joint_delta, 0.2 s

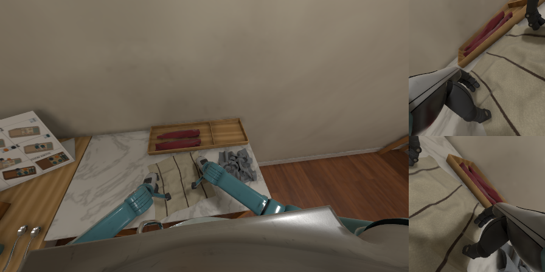R joints 9 8 -46 88 -12 -56 40, 389 -34 862, 1 0 -100, 98 22 1, 59, tips 15 10 124, 21 84 125, 4 84 125. L joints -1 33 -46 106 -15 -64 70, 334 193 862, 1 0 -100, -98 -18 -1, 59, tips 15 -10 124, 21 -84 125, 4 -83 126. Torso joints 493. Base. Camera 96 -9 1542, 60 -8 -79, -13 -99 0

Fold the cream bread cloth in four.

R506496499485502509498501t500500500i500500500m500500500 L494494502493487501511501t500500500i500500500m500500500 B500500500
